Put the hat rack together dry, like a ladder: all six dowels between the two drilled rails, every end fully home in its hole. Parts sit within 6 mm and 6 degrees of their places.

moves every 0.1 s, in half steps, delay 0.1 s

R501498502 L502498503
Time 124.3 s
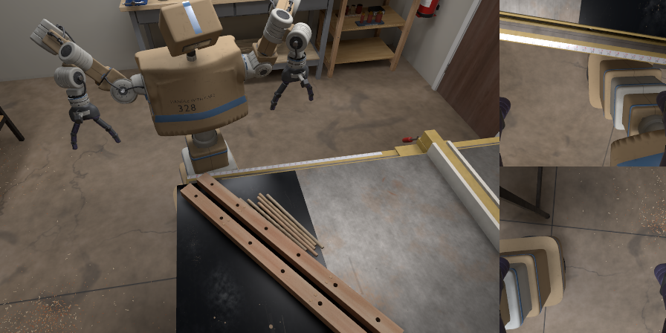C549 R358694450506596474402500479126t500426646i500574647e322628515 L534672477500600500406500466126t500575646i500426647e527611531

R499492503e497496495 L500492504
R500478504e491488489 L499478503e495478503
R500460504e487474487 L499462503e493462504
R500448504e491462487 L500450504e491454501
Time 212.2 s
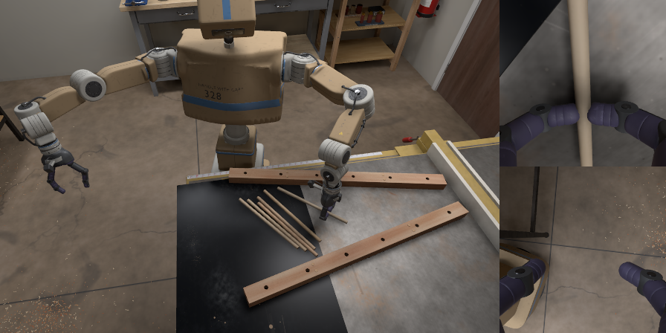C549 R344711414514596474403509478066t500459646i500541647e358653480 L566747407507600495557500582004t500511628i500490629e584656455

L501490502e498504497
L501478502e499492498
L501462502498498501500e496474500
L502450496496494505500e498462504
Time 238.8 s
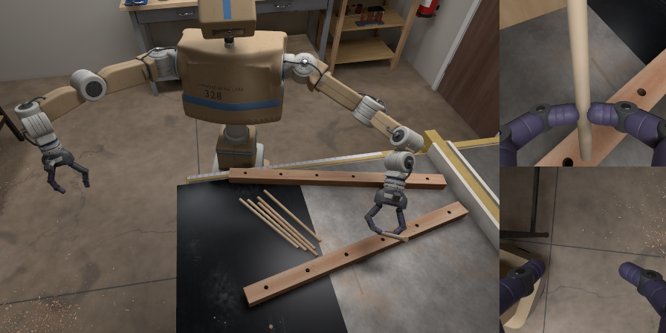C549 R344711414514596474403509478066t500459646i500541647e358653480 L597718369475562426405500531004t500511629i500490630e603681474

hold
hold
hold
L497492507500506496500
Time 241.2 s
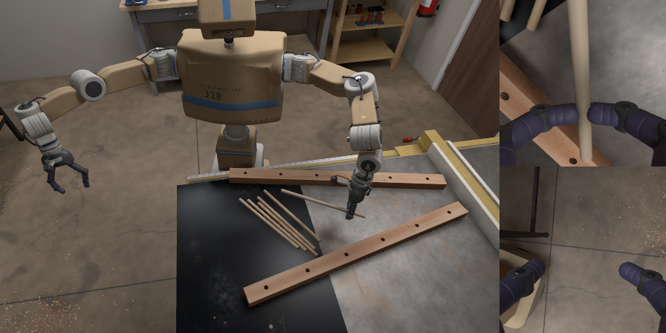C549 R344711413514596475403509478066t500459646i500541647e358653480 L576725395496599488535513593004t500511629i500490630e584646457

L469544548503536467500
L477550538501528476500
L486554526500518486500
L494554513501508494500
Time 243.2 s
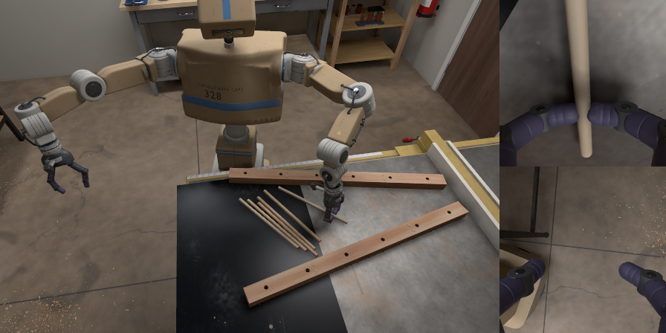C549 R344711414514596474403509478066t500459646i500541647e358653480 L571746404516598489559500581005t500511629i500490630e583654455

Lt500502500i500498500
L500494504t500504500i500496500
L500490504t500508501i500491499
L501486502i500491500
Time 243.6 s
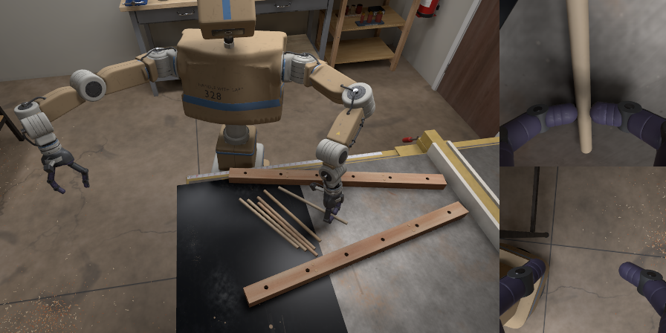C549 R344711414514596474403509478066t500459646i500541647e358653480 L571746404516598488558500581011t500515629i500487630e583654454

L501478502t500504500i500494500
L501468502t500501500
L499460503
L499458503
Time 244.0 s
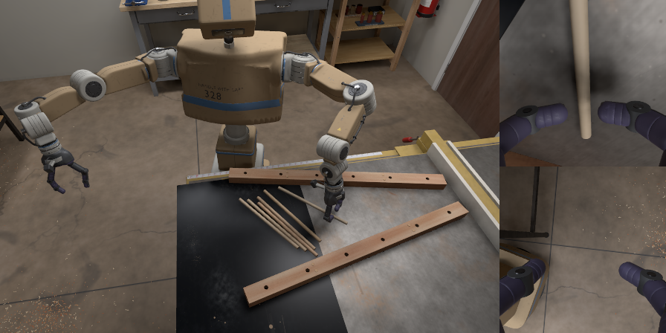C549 R344711414514596474403509478066t500459646i500541647e358653480 L571742404516598488558500581024t500520630i500480630e584652455

L502464503
L502474503
L501486502
L499494503
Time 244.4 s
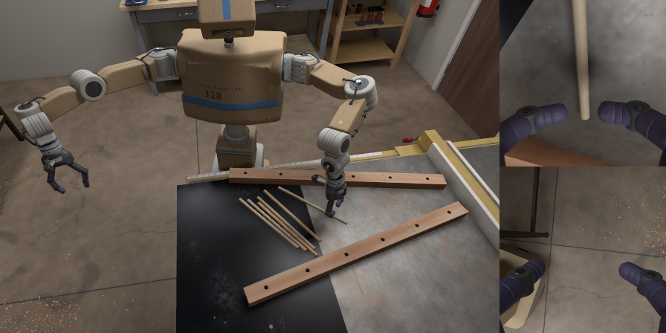C549 R344711414514596474403509478066t500459646i500541647e358653480 L571735404516598488558500581024t500520630i500480630e584649456

hold
hold
L498506504502500503500
L494518509504500507500
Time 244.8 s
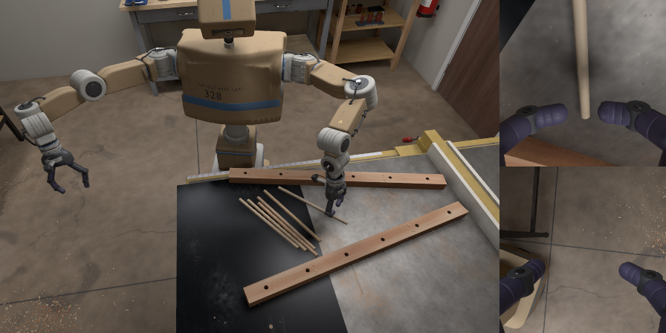C549 R344711414514596474403509478066t500459646i500541647e358653480 L571735404516598488558500581024t500520630i500480630e584649456

L487534513506500510500
L484544515508498512500
L487542513506498510500
L492534510504498507500t500494500i500505500
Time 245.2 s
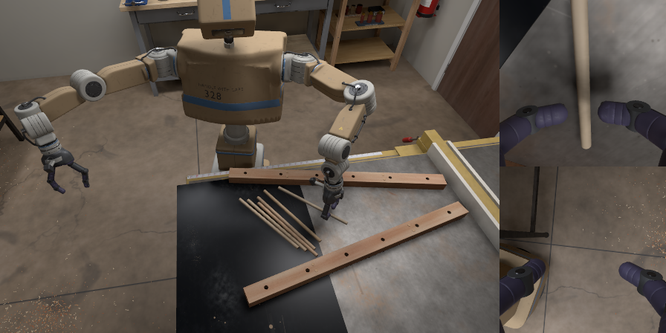C549 R344711414514596474403509478066t500459646i500541647e358653480 L567743406509599494558500582024t500520630i500480630e584653455

L496520505
L498510504
Lt500497500i500505500
Lt500498500i500505500
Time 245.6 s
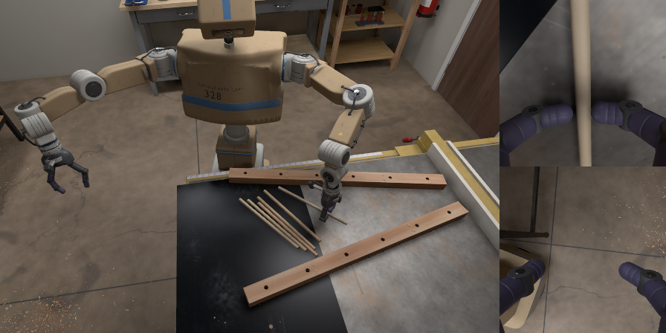C549 R344711414514596474403509478066t500459646i500541647e358653480 L566747407507600495557500582013t500515630i500485630e584656455

Lt500498500
Lt500502500i500500501
L502496503t500494496i500510494
L502494503t500487491i500520486
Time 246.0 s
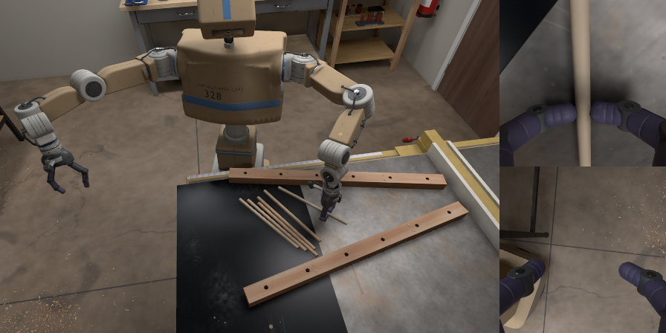C549 R344711414514596474403509478066t500459646i500541647e358653480 L566747407507600495557500582010t500514630i500488631e584656455

Lt500482487i500526478
Li500525481
Lt500483489i500526481
hold
